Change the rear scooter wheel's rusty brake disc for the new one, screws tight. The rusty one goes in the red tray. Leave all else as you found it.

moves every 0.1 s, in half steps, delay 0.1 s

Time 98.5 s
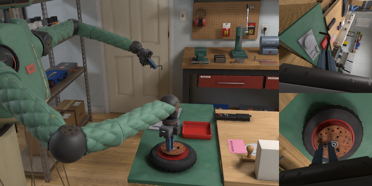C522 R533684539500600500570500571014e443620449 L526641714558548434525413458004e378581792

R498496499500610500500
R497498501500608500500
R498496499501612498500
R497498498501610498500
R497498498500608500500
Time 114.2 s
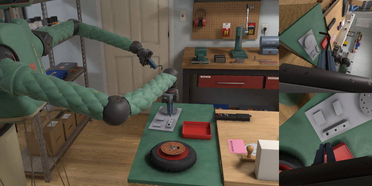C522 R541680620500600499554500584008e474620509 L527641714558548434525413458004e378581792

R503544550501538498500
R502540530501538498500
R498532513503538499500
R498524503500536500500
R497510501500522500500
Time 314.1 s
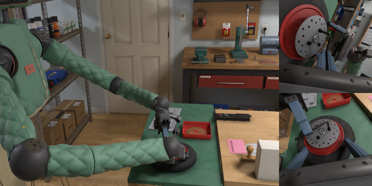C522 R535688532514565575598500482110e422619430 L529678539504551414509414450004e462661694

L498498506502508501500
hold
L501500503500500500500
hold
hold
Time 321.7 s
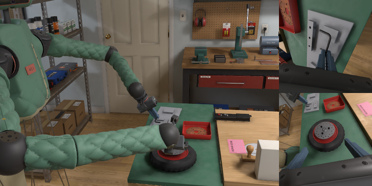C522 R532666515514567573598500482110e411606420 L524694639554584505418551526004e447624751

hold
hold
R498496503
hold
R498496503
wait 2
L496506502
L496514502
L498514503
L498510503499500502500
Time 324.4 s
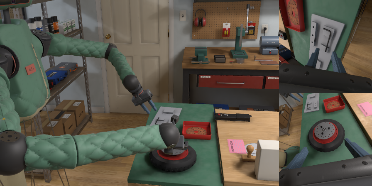C522 R532666515513567573598500482110e411606420 L516681638553585505417550526048e446618754

L483454501500500500540e506486499
L487470501500500500523e508490496
L493484500
hold
L499496502
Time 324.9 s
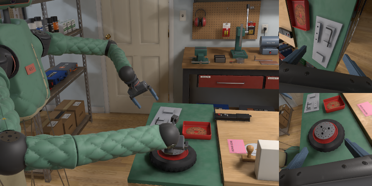C522 R532666515513567573598500482110e412606420 L512670638553585505417550526110e446614755

hold
hold
hold
hold
hold
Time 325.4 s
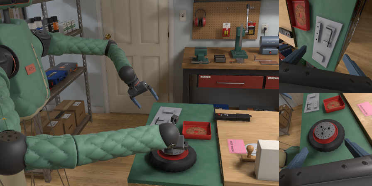C522 R532666515514567573598500482110e411606420 L512670638553585505417550526110e446614755

hold
hold
hold
hold
hold
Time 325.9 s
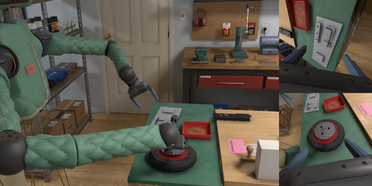C522 R532666515514567573598500482110e411606420 L512670638553585505417550526110e446614755

done
